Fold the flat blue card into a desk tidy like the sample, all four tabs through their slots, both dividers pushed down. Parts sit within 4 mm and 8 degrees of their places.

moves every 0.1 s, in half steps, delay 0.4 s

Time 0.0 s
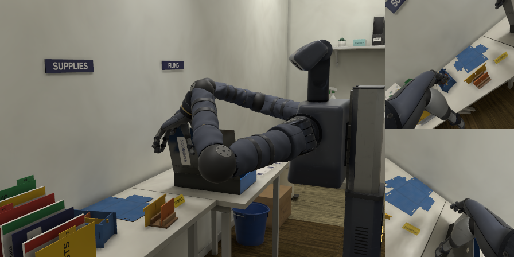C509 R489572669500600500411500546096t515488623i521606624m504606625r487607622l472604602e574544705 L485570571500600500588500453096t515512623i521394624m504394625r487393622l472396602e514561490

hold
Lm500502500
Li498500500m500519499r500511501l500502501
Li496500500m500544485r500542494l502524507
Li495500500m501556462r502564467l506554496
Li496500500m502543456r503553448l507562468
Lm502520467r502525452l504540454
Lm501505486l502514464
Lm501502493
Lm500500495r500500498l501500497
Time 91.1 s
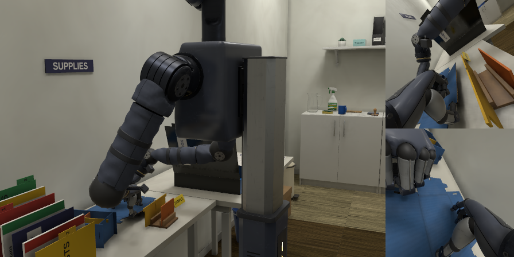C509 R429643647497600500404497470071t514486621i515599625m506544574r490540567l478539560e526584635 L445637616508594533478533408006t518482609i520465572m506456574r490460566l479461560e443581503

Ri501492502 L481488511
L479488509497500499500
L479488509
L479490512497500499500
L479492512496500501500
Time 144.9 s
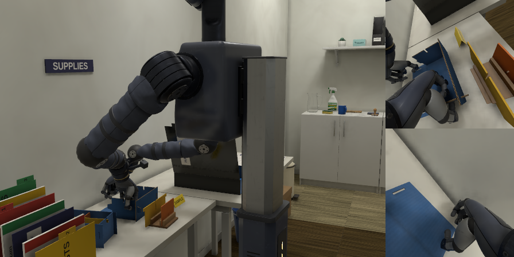C509 R416642662507600499401507514021t517522606i517572607m506544574r490540566l479539560e511577640 L440638618506595470480472406032t516479607i520465572m504399624r492405624l479461560e426562534

R493530493
R499522498
R508512497
R514508496
R515508497
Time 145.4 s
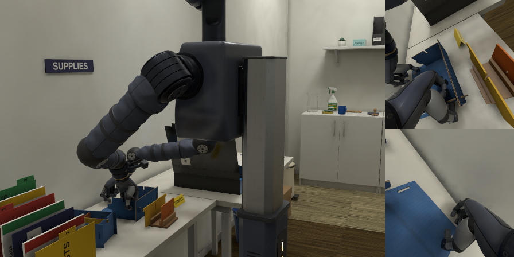C509 R415645660507600500401507508021t517522606i517572607m506544574r490540566l479539560e509577639 L440638618506595470479472406032t516479607i520465572m503400624r491404624l479461560e426562535

R512508499499500498500
Ri500498501
R503506501497500492500i500497501
R503502501498500482500i500496501
R501500502498500475500i500495500
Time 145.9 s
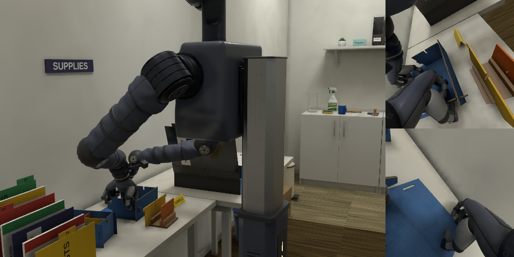C509 R417647659506600500401506508022t517522606i517573607m506544574r490540566l479539560e511578639 L440638618506595470479472406032t516479607i520465572m503400624r491404624l479461560e427562535

R501496502498500472500
R501492502498500472500i501493499
R503490501498500475500i501492498
R506490501498500482500i501491497
R510492501499500488500
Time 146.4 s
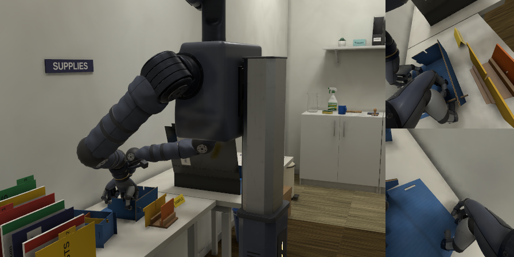C509 R418646658513599499401513508023t517522606i516575609m506544574r490540566l479539560e508576639 L440638618506595470479472406032t516479607i520465572m503400624r491404624l479461560e427562535

R512494499499500491500i502490496
R512496499499500491500i502488496
R511496498i502487495
R511496498498498494500i502487495
R512494497i502486495
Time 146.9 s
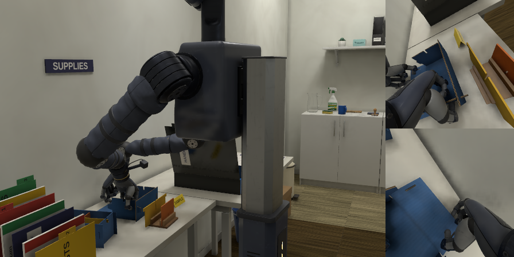C509 R418642658532595498406532508024t517522606i516577610m506544574r490540566l479539560e500572640 L440638618506595471479472406032t516479607i520465572m503400624r491405624l479461560e426562534

R514494496498500494500
R514500496i502487496
Ri502489497 Lm502492500
R509510499 Lm504489500
Ri501492499 Lm505488499
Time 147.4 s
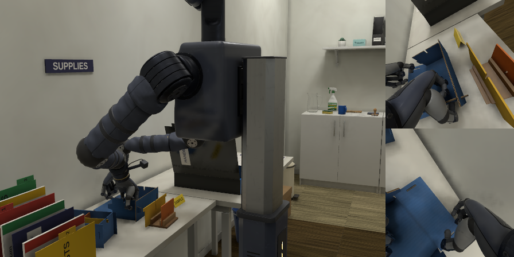C509 R419638658535594497407535507023t517522606i516575607m506544574r490540566l479539560e500571641 L440638618506595470479472406031t516479607i520465572m503401624r492405624l479461560e426562534

Ri501493500 Lm503488499
R511508498i501494500 Lm501489499
R514502496499500496500 Lm497490499
R517498493498502494500i501495500 Lm494492500
R519496492498500494500i500496500 Lm492494500
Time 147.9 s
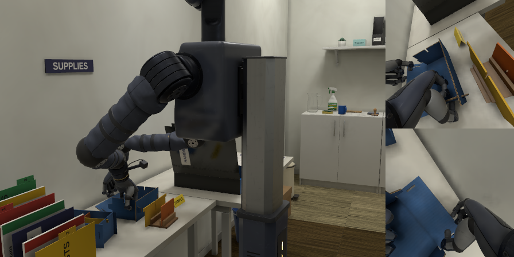C509 R420637658536593497407536508019t517522606i517569605m506543574r490540566l479539560e500571641 L440638617506595470479472406031t516479607i520465572m505400624r494403623l479461560e426562534

R520494494498500494500 Lm492495501
R522494493498500494500i500497500 Lm492497502
R523494492i500497501 Lm493500502
R526496492 Lm494501503
R526502492499498503500i500498501 Lm496502503
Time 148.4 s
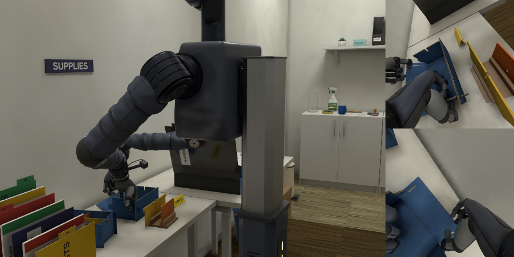C509 R421634657537593497408538509020t517522606i517569607m506543574r490540566l479539560e502572642 L440638617506595470480472406031t517478607i520465572m505398623r494402623l479461560e426562534

R531506492501498512500 Lm498502503
R535510491502500521500i500499502 Lm499502503
R533512492501500526500i500500501 Lm501502503
R527506494501500526500
R524504493501500516500i500500499
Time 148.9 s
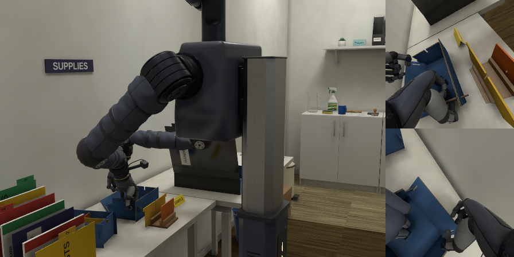C509 R426629655537593497407537508020t517522606i517569607m506543574r490540566l479539560e508574643 L440638617506595470479472406032t516479607i520465572m502399624r492404624l479461560e426562534

R522502493501500509500
R520502494500500507500
R517502496500500507500
R512502497
R508502497
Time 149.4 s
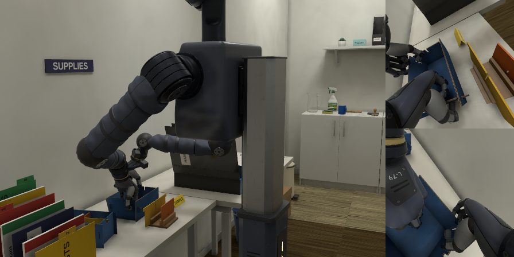C509 R433630653517599499402517509021t517522606i517571608m506544574r490540566l479539560e527580642 L440638618506595470480472406032t517479607i520465572m504400624r493404624l479461560e426562534

R504504499
Ri501495498
Ri501494498
R498504501i501493498
R491504504
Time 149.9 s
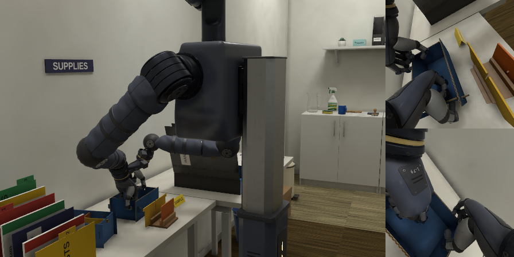C509 R436630652512599499401512509022t517522606i516574609m506544574r490540566l479539560e533581642 L440638618506595470480472406032t517479607i520465572m504400624r493404624l479461560e426562534

R483504507i501493498
R477502508i501494498
R479502509
R487502506i500502500
Ri499504501
hold
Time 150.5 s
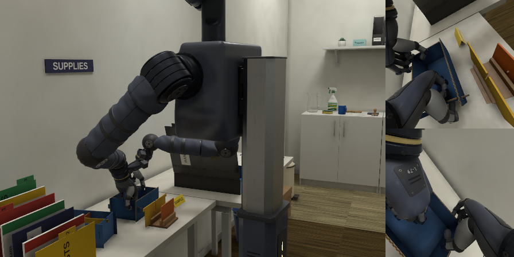C509 R435630652513599499401513509020t517522606i517570607m506543574r490540566l479539560e531581642 L440638618506595470480472406032t517479607i520465572m504400624r493404624l479461560e426562534

hold
R495496503 L494518480
R492490506 L494504480
R493492504 L492492484m499495501
L492482488m499494500
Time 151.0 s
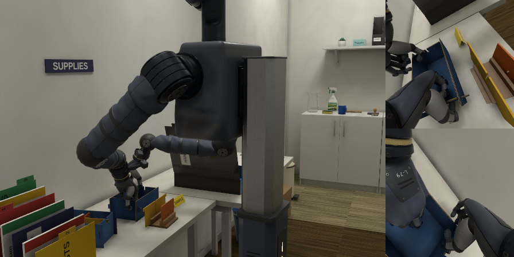C509 R433630653512599499401512509021t517522606i517571607m506543574r490540566l479539560e529581642 L440638618506595470480472406032t517479607i520465572m504400624r493404624l479461560e426562534

L496484493m499491499
Lm500497500
Lm500501500
Lm500503500
L500500500m500503500
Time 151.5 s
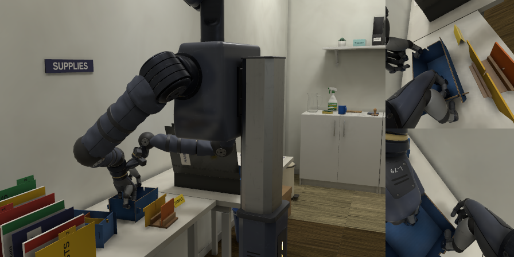C509 R432629654512599499401512509021t517522606i517571607m506543574r490540566l479539560e528581643 L438636615506593465480467408033t517478607i520465572m504394626r492401624l479461560e425561534

hold
R501498497 L502498499
R502498496 L502498496
L502498496
hold
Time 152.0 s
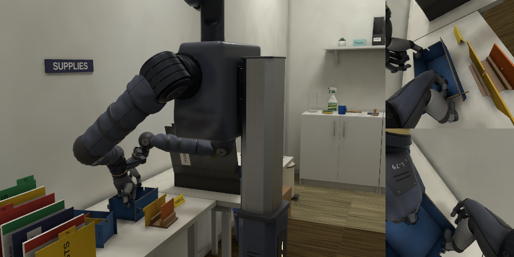C509 R432629654512599499401512509021t517522606i517571607m506543574r490540566l479539560e528580643 L438635614506593463480465408034t517478607i520465572m504393625r492401624l479461560e424560534

hold
hold
R500496500 L500498500e497490502
R500486500e499484503 L500488500e497480502
R500470500e499470503 L500472500e498470501
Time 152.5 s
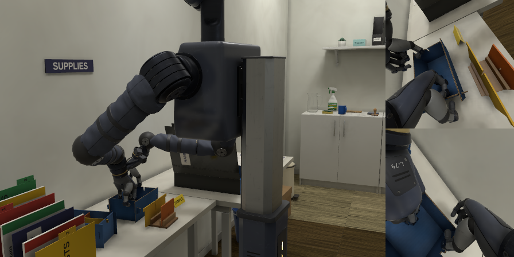C509 R432628653512599499401513509021t517522606i517571607m506543574r490540566l479539560e529581642 L439634614506593463480465408034t517478607i520465572m504394625r492401624l479461560e424560534

R500458500e501462502 L500458500e499460498
R499448498e499458503 L499448498e496456498
R499452498e499458503 L499452498e497458499
R500458500e500460500 L500458500e500460500
R500462500e502460499 L501460502e501460502
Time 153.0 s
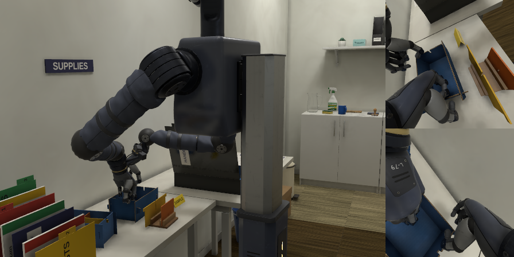C509 R432624653512599499401513509021t517522606i517571607m506543574r490540566l479539560e529577643 L439630614506593464480465408034t517478607i520465572m504394625r492401624l479461560e424556534

R502460499e502460499 L503460501e501460502
R502460499e500460500 L502460499e500460500
R500464500e500460500 L500462500e501462502
R500464500e499460498 L500462500e501460502
R500466500e501460497 L500468500e504462502
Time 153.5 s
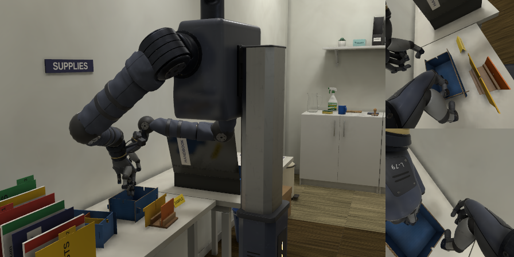C509 R432611653512599499401512509021t517522606i517571607m506543574r490540566l479539560e529566643 L439617614506593463480465408034t517478607i520465572m504394625r492401624l479461560e423544533

R500478500e501468497 L500480500e504470502
Le504488502
hold
hold
hold
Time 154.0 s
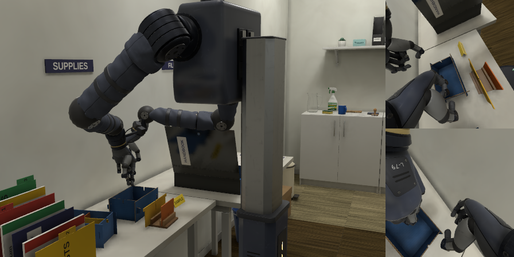C509 R432602653512599499401512509021t517522606i517571607m506543574r490540566l479539560e529555643 L439608614506593464480465408034t517478607i520465572m504394625r492401624l479461560e423533534

L499498498
Rt500500501i500501501
Rt501496507i500506509m500500508
Rt501486516i501519517m499508528
Rt500474516i502528515m499534546
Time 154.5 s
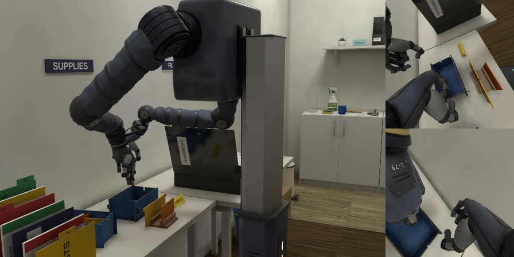C509 R432601653512599499401513509021t517522606i517571607m506543574r490540566l479539560e529553643 L439607614506593463480465408034t517478607i520465572m504394625r492401624l479461560e424532534

Rt501472510i506526507m500557541
Rt498480503i504514501m501548524
Ri505504501m501531505
Rt497496499i503502500m501515500
hold
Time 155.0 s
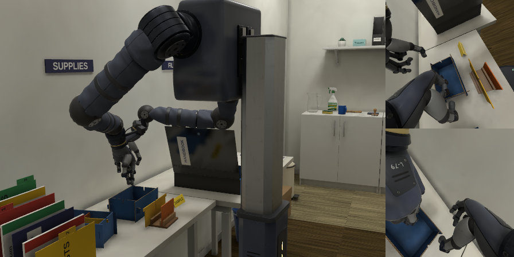C509 R432601653512599499401512509059t518503623i518596625m505560612r490540566l479539560e529553643 L439607614506593463480465408034t517478607i520465572m504394625r492401624l479461560e424532534

hold
Rm500501500
Rt500504501i500498501m500498500
R506502491t500515501i500490501m500490500 L496498493501496502500
R516506480499504503500t500516501i500488501m500488500 L491498482505490504500
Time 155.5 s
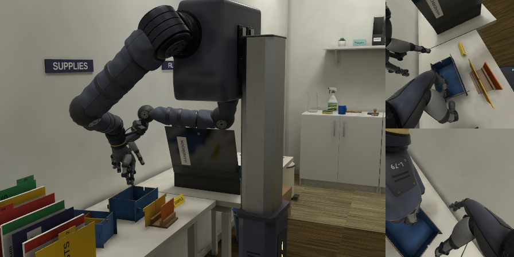C509 R432601653512599499401512509096t515488623i524606624m506606625r490540566l479539560e529553643 L439607614506593463480465408034t517478607i520465572m504394625r492401624l479461560e424532534

R522508468501506504500t500513500i500488500m500488500 L486498471509484503500
R528510462502506506500t500512500i500489500m500488500 L479496461513480506500
R532512455502506506500t500515500i500489500m500488500 L474494455514476507500
R536514450502508506500t500515500i500488500m500488500 L474494450514472507500
R539516447502510506500t500511500i500489500m500488500 L473494448517470508500
R542518443502510506500t500502500i500489500m500488500 L470496448517472508500
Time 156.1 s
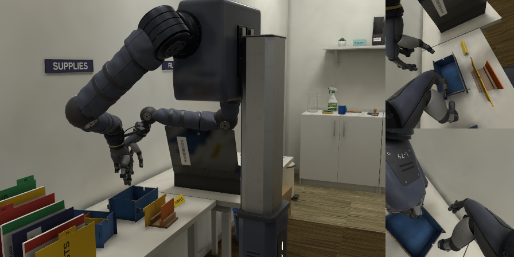C509 R435602649511599499401511511076t515504624i524593626m506595625r490540566l479539560e533554640 L437607611507594467487468406034t517478607i520465572m504394625r492401624l479461560e422533528

R542518441502510506500t500501500i500495500m500495500 L470496448516472509500
R542518441502510506500t500502500i500495500m500495500 L472496447516470509500
R543518442502510506500t500505499i500497499m500498499 L474496450514472507500
R543518442503508508500t500499500i500498500m500499500 L477496458513476506500
R541518446503508508500t500503499i500497499m500498499 L482496466511482505500e512500453
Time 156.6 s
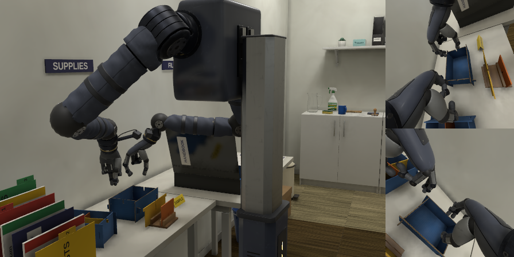C509 R445606636505600500402505519041t515520624i524576626m506576625r490540566l479539560e546559630 L429606598506599484514483402034t517478607i520465572m504394625r492401624l479461560e420535505

R538518448500508507500t500499500i500501500m500500501 L488498474508486504500
R533516456501508504500t500504500i500499500m500498500 L491500487505492504500
R527514465502506503500t500499501i500502501m500500501 L497500495
R518514473501504504500
R514516481499504503500i500501500m500501500
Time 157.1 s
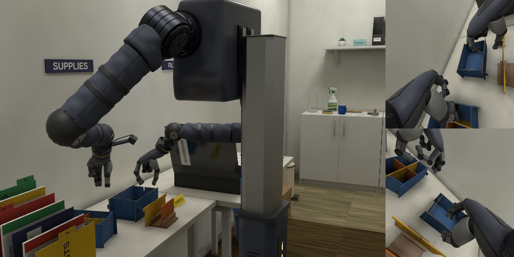C509 R455611621498600501404498527035t515522624i524571625m506572625r490540566l479539560e561560614 L423604587502600497536496407034t517478607i520465572m504394625r492401624l479461560e424537486

R509520489
R506524494e501498502
R502518496e499500510
R500508500
hold
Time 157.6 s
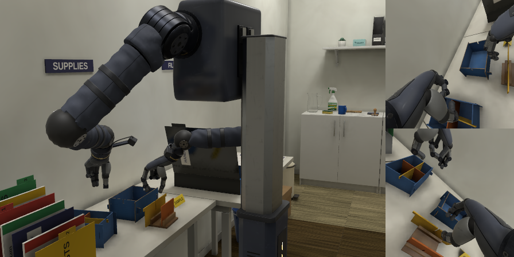C509 R462615611494600502406493533035t515522625i524572626m506571626r490540566l479539560e568558603 L421604584500600500541500409034t517478607i520465572m504394625r492401624l479461560e425537484

hold
hold
hold
hold
R501498502
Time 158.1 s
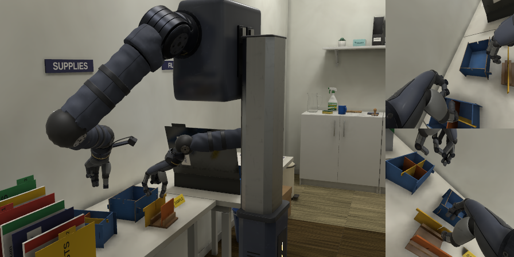C509 R463619610494600502406493533035t515522625i524572625m506572625r490540566l479539560e568558604 L421604584500600500541500409034t517478607i520465572m504394625r492401624l479461560e425537484

hold
R500500500
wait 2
R502514499t500506500i500495500m500495500
R501528497
R501532497t500506500i500495500m500495500
R502530499t500505500i500495500m500495500e494502509
R500530500t500505500i500495500m500495500e495502518
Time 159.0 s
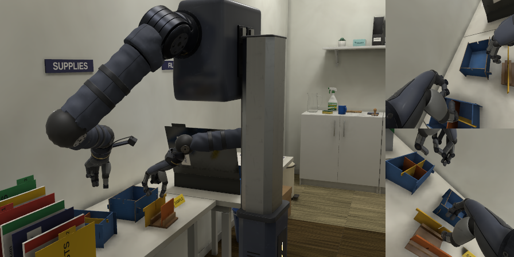C509 R463619610494600502406494533035t515522625i524572625m506572625r490540566l479539560e568558604 L421604584500600500541500409034t517478607i520465572m504394625r492401624l479461560e425537484

R501526502t500505500i500495500m500495500e494502516
R501514502t500505500i500495500m500495500e496500508
Rt500505500i500495500m500495500e499500503
Rt500505500i500495500m500495500
Rt500505500i500495500m500495500
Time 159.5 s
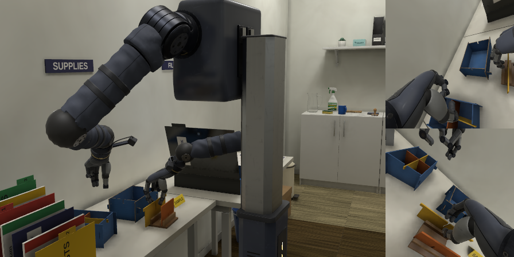C509 R463627610494600502406494533020t515530625i524564625m506564625r490540566l479539560e567559605 L421604584500600500541500409034t517478607i520465572m504394625r492401624l479461560e425537484

R500500500t500505500i500495500m500495500
Rt500506500i500494500m500495500
Rt500502499i500498499m500499499
Rt500509497i499496498m500497498r500500499l500500499
Rt501516493i498493496m499494496r500500497l500500497
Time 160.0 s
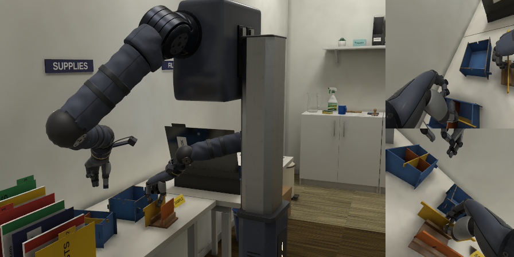C509 R463628610494600502406493533006t515536625i524558626m506558626r490540566l479539560e566559606 L421604584500600500541500409034t517478607i520465572m504394625r492401624l479461560e425537484

R500498500t502520491i497491496m499492495l501500497
R500488500r500500497
R500476500i497490496m500491496r500500497l501501498
R500462500t503518493l501501498 L500500500
R500452500r500500497l500500498
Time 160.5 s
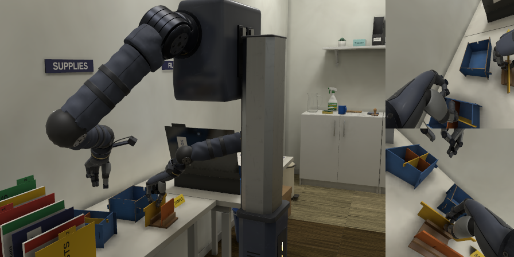C509 R463629610494600502406494533000t515540625i524554625m506554625r490540565l479539559e566559606 L421604584500600500541500409034t517478607i520465572m504394625r492401624l479461560e425537484

R500438500r500500497l500500498
R498430501
R491434508r500501497l500501498
R482446519
R467466537
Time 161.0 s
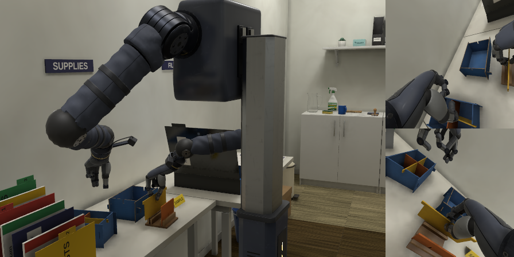C509 R463622610494600502406493533000t515541624i523554625m506553625r490540561l479540555e568558607 L421604584500600500541500409034t517478607i520465572m504394625r492401624l479461560e425537484

R455488547r499501499l500501499e457508543
R445502558500498500500e447508550
R441508566e441508549
R440508564r500502499l500501499e441504544
R444504557e446500538
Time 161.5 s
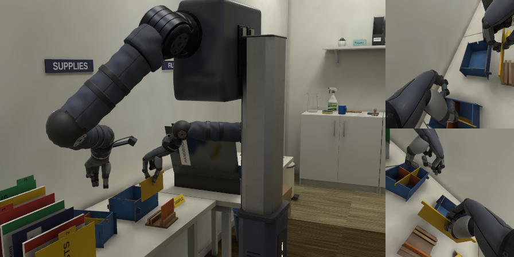C509 R459605614494600502406493533000t515541624i523554625m507553625r490541557l479541552e566559611 L421604584500600500541500409034t517478607i520465572m504394625r492401624l479461560e425537484

R458504545501498502500e460498529
R472504531
R487502516500500500500
R496498505
hold
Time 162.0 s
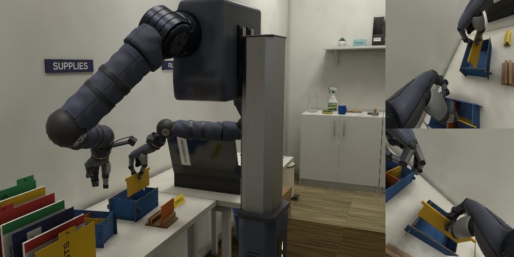C509 R444607630494600502406494533000t515541624i523554625m507553625r490543556l478542551e550560624 L421604585500600500541500409034t517478607i520465572m504394625r492401624l479461560e425537484

hold
hold
hold
R500510500499496503500
R503520501499494503500
R503532501499494503500
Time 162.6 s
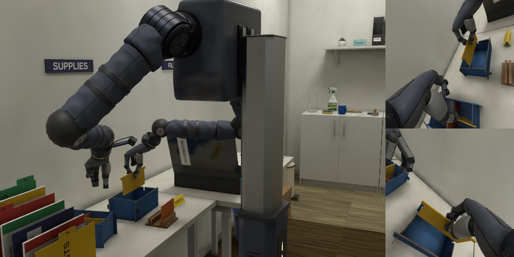C509 R440607635494600502405493532000t515541624i523554625m507553625r490543556l478542551e546560626 L421604584500600500541500409034t517478607i520465572m504394625r492401624l479461560e425537484

R500540500
R500546500
R501548497
R502548499
R500542500
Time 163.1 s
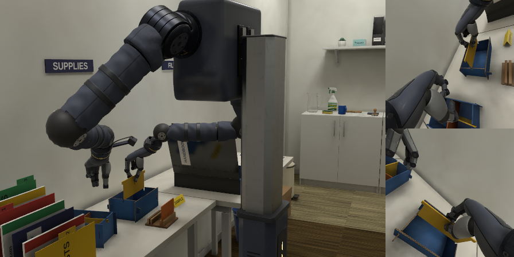C509 R440611635492600502405492529000t515541624i523554625m507553625r490543556l478542551e547560627 L421604584500600500541500409034t517478607i520465572m504394625r492401624l479461560e425537484

R500524500
R504516499
hold
hold
R504516499499502498500
